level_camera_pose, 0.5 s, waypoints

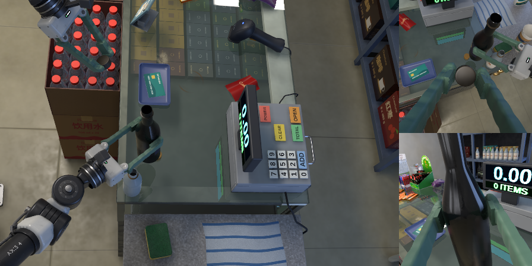R 42 1145 496, 72 6 69, 69 -9 -72, 60. L -80 988 608, 60 75 -26, -41 1 -91, 30. Camera 2309, 14 91 40, 99 -15 0
R510786374572506569569491428060 L480747402560575474459501409030

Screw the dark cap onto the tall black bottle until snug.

R490786397572502569569484429050 L480747402560575474459501409000
